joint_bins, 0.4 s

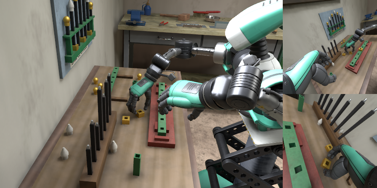R joints 99 31 -81 106 63 -67 40, 547 35 46, 0 0 -100, 79 61 0, 43, tips 15 18 125, 24 75 125, 6 76 126, -10 40 66, -21 39 59. L joints 93 104 -47 101 139 -78 -18, 420 389 277, 3 -42 -91, -84 48 -25, 42, tips 15 -18 124, 21 -76 125, 4 -75 125, -12 -76 122, -28 -78 109. Torso joints 129. Base. Camera 497 935 615, 5 -88 -48, -100 -8 5

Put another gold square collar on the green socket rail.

127 129 123 128 125 133 130 85 128 132 128 128 124 128 128 123 128 128 128 128 128 128 128 128 128 128 128 128 128 128 113 128 128 128 128 128 128 128 128 128 128 128 128 128 128 128 128 128 128 128
